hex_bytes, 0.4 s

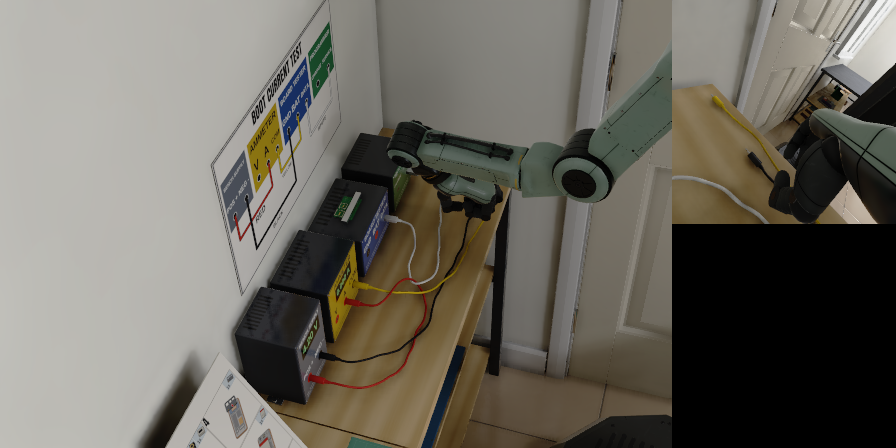R 162 1339 1393, -2 99 15, 100 2 -3, 10, tips 22 36 128, 24 77 130, 8 53 90, -14 48 80. Base. Camera 1389, -6 70 72, 100 8 0

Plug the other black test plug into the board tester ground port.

81083A8477BC8018C8E91800800800800800800800800800800800800800800800
